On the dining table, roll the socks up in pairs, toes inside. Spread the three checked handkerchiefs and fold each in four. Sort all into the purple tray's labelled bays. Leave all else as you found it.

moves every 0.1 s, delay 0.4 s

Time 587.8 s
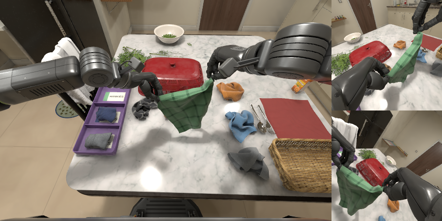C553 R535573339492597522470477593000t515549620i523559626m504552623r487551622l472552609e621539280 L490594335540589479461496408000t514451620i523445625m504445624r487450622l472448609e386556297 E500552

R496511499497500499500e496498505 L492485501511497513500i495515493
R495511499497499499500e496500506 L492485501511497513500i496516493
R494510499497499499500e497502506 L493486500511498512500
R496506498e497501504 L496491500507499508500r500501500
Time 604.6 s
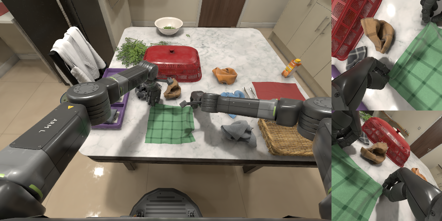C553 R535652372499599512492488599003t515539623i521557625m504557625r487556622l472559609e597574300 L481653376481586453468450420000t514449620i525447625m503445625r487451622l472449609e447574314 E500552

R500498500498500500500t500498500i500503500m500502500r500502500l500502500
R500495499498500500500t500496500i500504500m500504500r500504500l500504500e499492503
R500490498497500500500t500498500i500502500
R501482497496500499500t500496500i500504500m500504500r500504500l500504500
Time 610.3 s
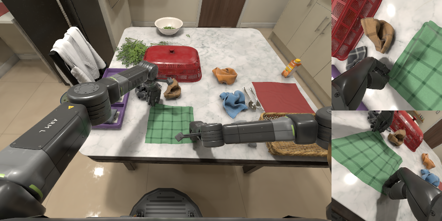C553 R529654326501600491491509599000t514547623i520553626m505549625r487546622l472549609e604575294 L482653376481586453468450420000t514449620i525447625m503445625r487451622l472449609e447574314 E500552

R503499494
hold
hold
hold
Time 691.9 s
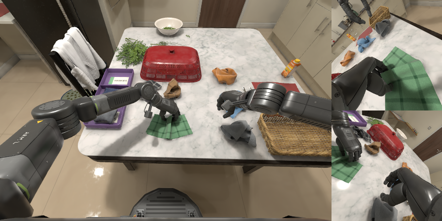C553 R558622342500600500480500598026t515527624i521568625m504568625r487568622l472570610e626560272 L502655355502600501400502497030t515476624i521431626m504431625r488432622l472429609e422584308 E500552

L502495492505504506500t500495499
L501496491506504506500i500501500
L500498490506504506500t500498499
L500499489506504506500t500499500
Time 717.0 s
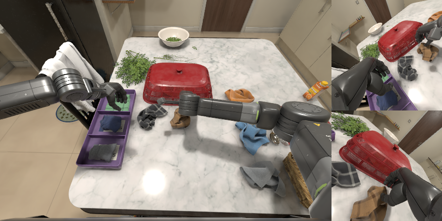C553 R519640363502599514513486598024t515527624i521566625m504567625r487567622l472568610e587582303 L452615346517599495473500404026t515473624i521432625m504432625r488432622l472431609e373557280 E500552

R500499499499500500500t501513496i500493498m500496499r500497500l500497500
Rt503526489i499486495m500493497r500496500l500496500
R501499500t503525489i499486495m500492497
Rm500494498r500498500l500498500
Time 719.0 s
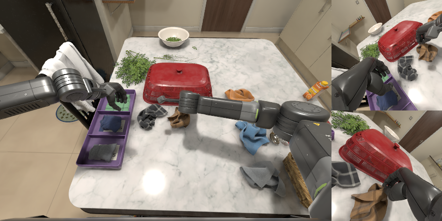C553 R519641363502599511514489598000t514549620i522558626m504551623r487551622l472554610e587581303 L452615346517599495473500404026t515473624i521432625m504432625r488432622l472431609e373557280 E500552

R501483496502498500500
R501479495503498500500 L501498499500499500500
R500478495502497500500e507488502
R501477494502497500500
R501475494502498500500 L500498499
R501474493502498500500
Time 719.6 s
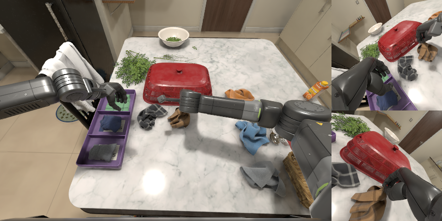C553 R519637363502599512513488598000t514549620i522558626m505551623r487551622l472553610e588580303 L452615346517599495473500404026t515473624i521432625m504432625r488432622l472431609e373557280 E500552

R501472493503497500500 L501497499500500499500
R502471492504496500500 L501497499499500496500
R502469491504495500500e510485499 L502497499498500493500
R502467489505495500500e511483498 L503496498498500491500
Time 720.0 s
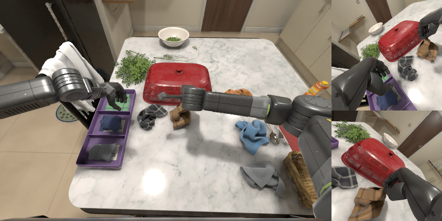C553 R519628361501599515509485598000t514549620i522558626m505551623r487550622l472553610e591576303 L452614346517598495474500403026t515473624i521432625m504432625r488432622l472431609e373556280 E500552

R503466488505495500500e512483497 L505495498498500491500
R503464488505494500500 L506495498498500491500
R503464489505494500500 L507495497498500491500
R503466489504495500500 L507495498498500491500
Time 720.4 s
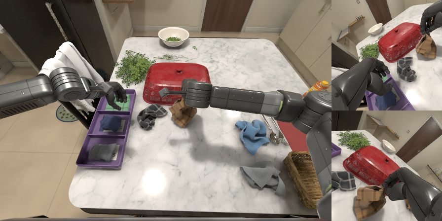C553 R519615357500598521503479598000t514549620i522558626m505551623r487550622l472553610e596569303 L453613346523597494474500403026t515473624i521432625m504432625r488432622l472431609e372557278 E500552

R503467490504495500500 L506495498498500491500
R503470491504495500500 L505495498497499490500
R503470493505495501500e510485495 L505495498497499489500
R503472493505495501500e511485494 L505496498497500488500
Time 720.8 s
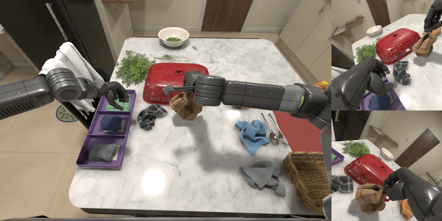C553 R520602354499596527496473596000t514549620i522558626m505551623r487550622l472553610e600565301 L455612345534594491474500404026t515473624i521432625m504432625r488432622l472431609e371557277 E500552

R504473493504496501500 L505496498497501488500
R504473494504496501500 L505495498497500488500
R503475494504496501500 L505495498497500488500
R503475495504496500500 L505496498497500488500
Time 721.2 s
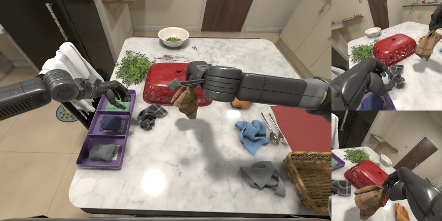C553 R521590351496594533489467594000t514549620i522558626m505551623r487550622l472553610e604559300 L458610345547587488475500403026t515473624i521432625m504432625r488432622l472430609e370558275 E500552

R503480496504496500500 L504496498498500490500
R503487498
Rt505520490 L501499499499500498500
R501499499
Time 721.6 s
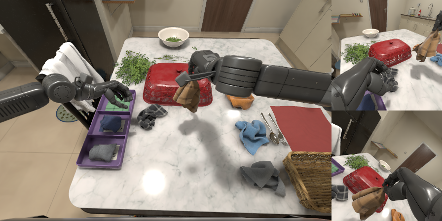C553 R522579349493592539484461591000t514549620i522558626m505551623r487550622l472553610e608555297 L460609344561577484474500403026t515473624i521432625m504432625r488432622l472430609e369560274 E500552

L501499499500500500500
Ri497480492
Rm500495498
Rt505519489
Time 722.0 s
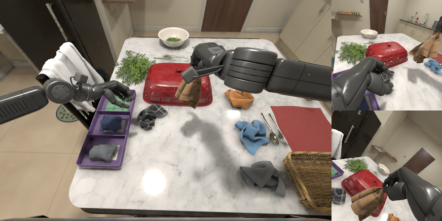C553 R523573348492591541481458589000t514549620i522558626m505552623r487550622l472553610e610553296 L461608344568571482474500403026t515473624i521432625m504432625r488432622l472430609e369561273 E500552

Rt506520489l500499500
Rr500499500
hold
hold
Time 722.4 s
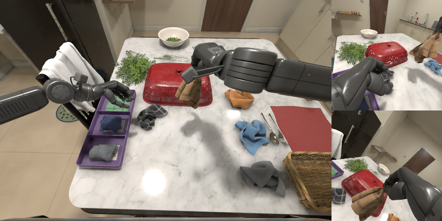C553 R522574348492591541481458589000t512550621i519559626m504552624r487550622l472553610e609553296 L461608344568571482474500403026t515473624i521432625m504432625r488432622l472430609e369561273 E500552

hold
hold
hold
hold
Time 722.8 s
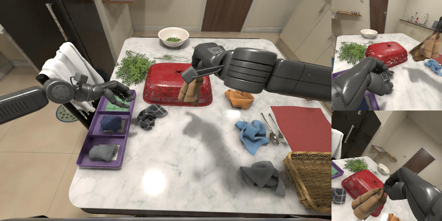C553 R522574348492591541481458589000t512550620i518559626m504552624r487550622l472552610e609553296 L461608344568571482474500403026t515473624i521432625m504432625r488432622l472430609e369561273 E500552

hold
hold
hold
hold
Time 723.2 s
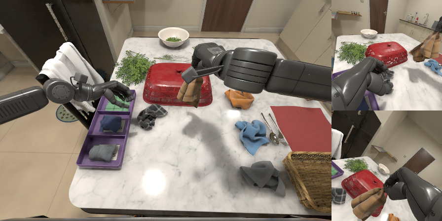C553 R522574348492591541481458589000t512550620i518559626m504552624r487550622l472552610e609553296 L461608344568571482474500403026t515473624i521432625m504432625r488432622l472430609e369561273 E500552

hold
hold
hold
hold
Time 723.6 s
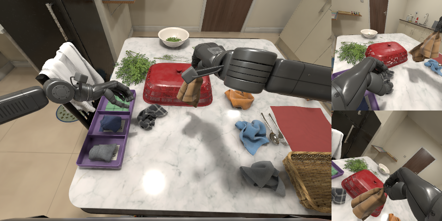C553 R522574348492591541481458589000t512550620i518559626m504552624r487550622l472552610e609553296 L461608344568571482474500403026t515473624i521432625m504432625r488432622l472430609e369561273 E500552

hold
hold
hold
hold
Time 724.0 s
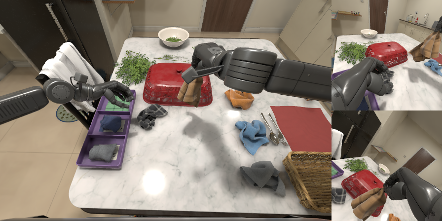C553 R522574348492591541481458589000t512550620i518559626m504552624r487550622l472552610e609553296 L461608344568571482474500403026t515473624i521432625m504432625r488432622l472430609e369561273 E500552

hold
hold
hold
B496500500
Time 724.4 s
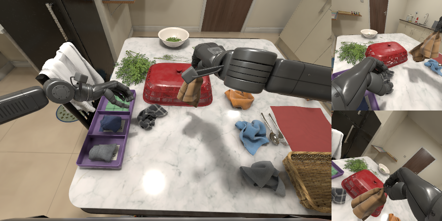C553 R522574348492591541481458589000t512550620i518559626m504552624r487550622l472552610e609553296 L461608344568571482474500403026t515473624i521432625m504432625r488432622l472430609e369561273 E500552

B486500500
B472500500
B460500500
B451500501
R500497495 B445500501
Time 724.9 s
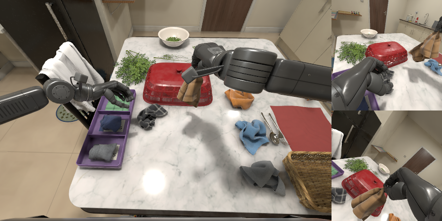C553 R522574348492591541481458589000t512550620i518559626m504552624r487550622l472552610e609553295 L461608344568571482474500403026t515473624i521432625m504432625r488432622l472430609e369561272 E500552

B441500501
B441500500
B443500500
B449500501
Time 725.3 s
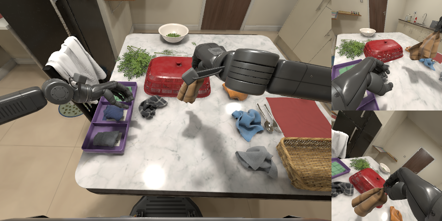C553 R522573347492591542481457589000t512550620i518559626m504552624r487550622l472552610e610553295 L461607343568571482474501403026t515473624i521432625m504432625r488432622l472430609e369561272 E500552

B457500501
B468500500
B480500500
B492500500
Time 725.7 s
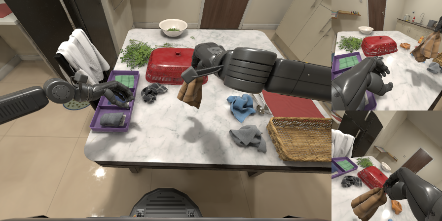C552 R522573348492591542481458589000t512550620i518559626m504552624r487550622l472552610e609553297 L461607344568571482474501403026t515473624i521432625m504432625r488432622l472430609e369561274 E500552

hold
hold
hold
hold
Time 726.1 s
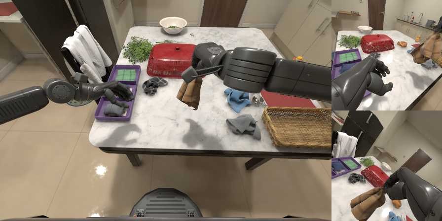C552 R522573349492590542481457588000t512550620i518559626m504552624r487550622l472552610e609553298 L461607345568571482474501403026t515473624i521432625m504432625r488432622l472430609e369561275 E500552

L500498497
hold
hold
hold
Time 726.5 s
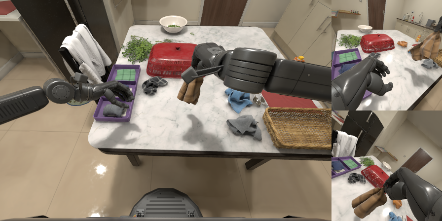C553 R522574348492591541481458589000t512550620i518559626m504552624r487550622l472552610e609553295 L461608344568571482474500403026t515473624i521432625m504432625r488432622l472430609e369561272 E500552

hold
hold
hold
hold
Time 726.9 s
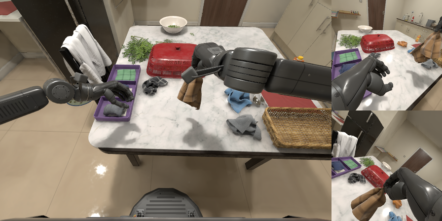C553 R522574348492591541481458589000t512550620i518559626m504552624r487550622l472552610e609553296 L461608344568571482474500403026t515473624i521432625m504432625r488432622l472430609e369561273 E500552

hold
hold
hold
hold
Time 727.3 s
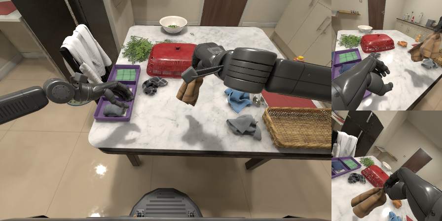C553 R522574348492591541481458589000t512550620i518559626m504552624r487550622l472552610e609553296 L461608344568571482474500403026t515473624i521432625m504432625r488432622l472430609e369561273 E500552

hold
hold
hold
hold
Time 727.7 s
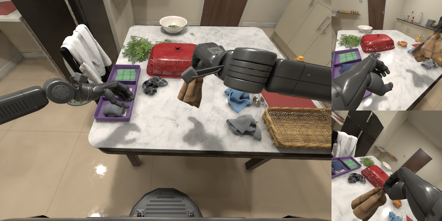C553 R522574348492591541481458589000t512550620i518559626m504552624r487550622l472552610e609553296 L461608344568571482474500403026t515473624i521432625m504432625r488432622l472430609e369561273 E500552

hold
hold
hold
hold
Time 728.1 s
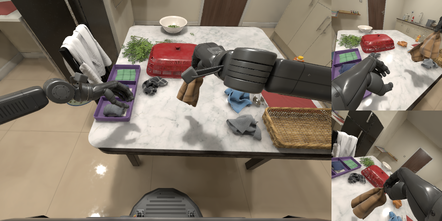C553 R522574348492591541481458589000t512550620i518559626m504552624r487550622l472552610e609553296 L461608344568571482474500403026t515473624i521432625m504432625r488432622l472430609e369561273 E500552

hold
hold
hold
hold
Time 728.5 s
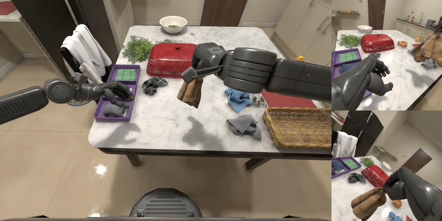C553 R522574348492591541481458589000t512550620i518559626m504552624r487550622l472552610e609553296 L461608344568571482474500403026t515473624i521432625m504432625r488432622l472430609e369561273 E500552

L511489512499501498500t500502500i500499500m500499500r500498500l500498500
L522480524499501497500t500503500i500498500m500498500r500497500l500497500
L529477530499502496500
L529480528498502496500t500503500i499497500m500497500r500497500l500497500
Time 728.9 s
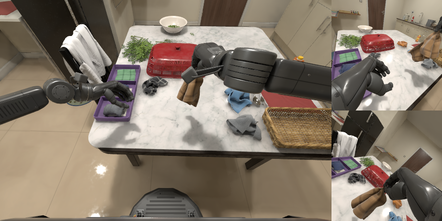C553 R522574348492591541481458589000t512550620i518559626m504552624r487550622l472552610e609553296 L461608344568571482474500403026t515473624i521432625m504432625r488432622l472430609e369561273 E500552

L528483525498502496500
L527486523498501496500t500503500i500497500m500497500r500498500l500497500
L526489520498501496500
L526492516498501496500t500503500i500497500m500497500r500497500l500497500
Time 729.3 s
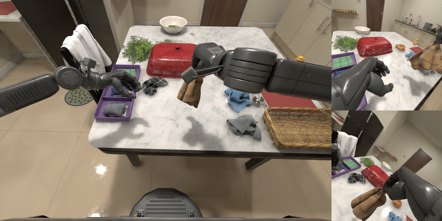C553 R522574348492591541481458589000t512550620i518559626m504552624r487550622l472552610e609553296 L470601353571567479472500404030t515476624i521430625m504430625r488429622l472428609e374562281 E500552

L527495513499502495500i500498500r500498500e521504519
L527497510499502496500r500498500
L527500508499501496500
L526503506499501497500t500502500i500499500m501499500r500499500l500499500
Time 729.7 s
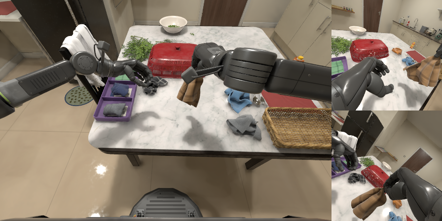C553 R522574348492591541481458589000t512550620i518559626m504552624r487550622l472552610e609553296 L481596362574562475469498405037t515479624i521427625m504427625r488427622l472425609e383564292 E500552

L526508504499501497500
L526511503499501497500i500498500m500499500r500499500l500498500
L526516502498501497500i500499500m500499500
L524516501499501497500
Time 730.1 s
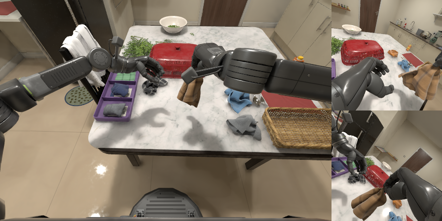C553 R522574348492591541481458589000t512550620i518559626m504552624r487550622l472552610e609553296 L492595367577557472467498406040t515481624i521425625m504425625r488425622l472423609e392566299 E500552

L515511500
L505503499
hold
hold
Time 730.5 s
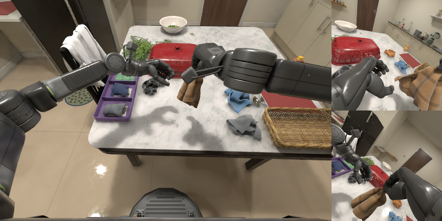C553 R522574348492591541481458589000t512550620i518559626m504552624r487550622l472552610e609553295 L504602368579553468465497407043t514482624i521424625m504424625r488424622l472421609e403573304 E500552

hold
hold
hold
L499499500
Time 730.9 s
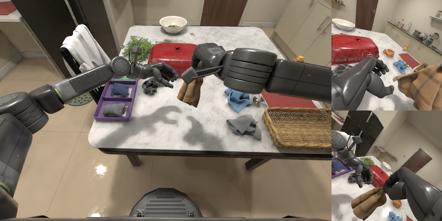C553 R522574348492591541481458589000t512550620i518559626m504552624r487550622l472552610e609553295 L506603368579552469465497406043t514482624i521424625m504424625r488424622l472421609e404574305 E500552

hold
hold
hold
L508503496i500501500m500501500l501501500
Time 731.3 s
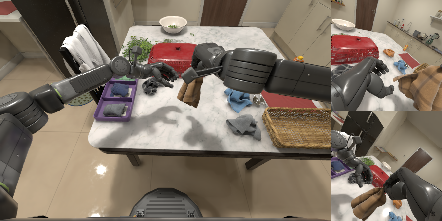C553 R522574348492591541481458589000t512550620i518559626m504552624r487550622l472552610e609553295 L505603368579552469465498406043t514482624i521424625m504424625r488424622l472421609e404574304 E500552

L515507493i500499500r500501500
L519509492t501495500i500502500m500502500
L517508493t501499500l500502500e509500505
L515507494t501497500e508499505
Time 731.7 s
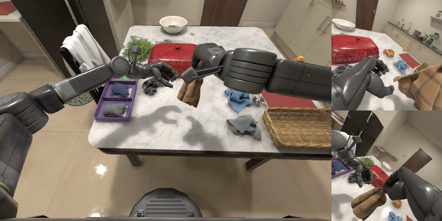C553 R522574348492591541481458589000t512550620i518559626m504552624r487550622l472552610e609553295 L506603368579552469465498406043t514482624i521424625m504424625r488424622l472421609e404574304 E500552

L512505495t500500501i500501500m500502500r500502500
L510505496t500497500i500501500m500501500l500501500
L508505496499499500500t500492499i500504500m500503500r500503500l500503500
L508505496t500499500i500500501m500501500
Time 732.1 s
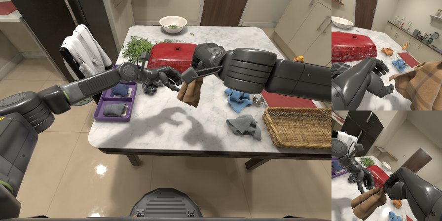C553 R522574348492591541481458589000t512550620i518559626m504552624r487550622l472552610e609553295 L513607366579552469465497407039t515480624i521426625m504426625r488425622l473423609e407575306 E500552

L507503496t500495499i500502500m500502499r500502500l500503500
L505503497t500502501m500501500
L503502497m500501500
L502501498i500501500
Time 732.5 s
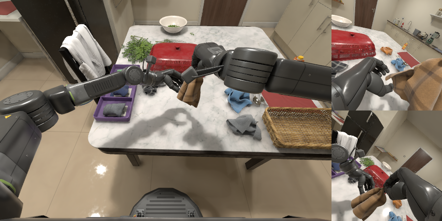C553 R522573348492591541481458589000t512550620i518559626m504552624r487550622l472552610e609553295 L517609364579552469465497406031t515475624i521428625m504428625r488428622l473426609e410575307 E500552

Lt500501500
hold
hold
L500498499t500497500i500503500m500503500r500503500l500503500
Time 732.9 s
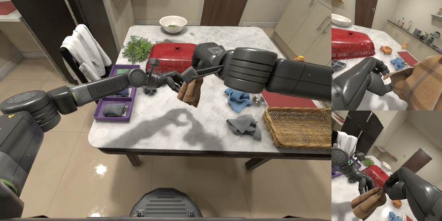C553 R522574348491591541481458589000t512550620i518559626m504552624r487550622l472552610e609553295 L519610363579552469465497406032t515477625i521429625m504429625r488429622l473427609e411576308 E500552

L501497499501501499500t500493499m500501500r500506500l500505500
L501496499t500497500i500502500m500502500r500502500l500502500
Lt500498500r500505500l500504500
Lt501488497i500507499m500504499l500504500
L500498499t500499500i500502500m500502500r500503500l500502500
Lt500499500i500504500m500504500r500502500l500502500
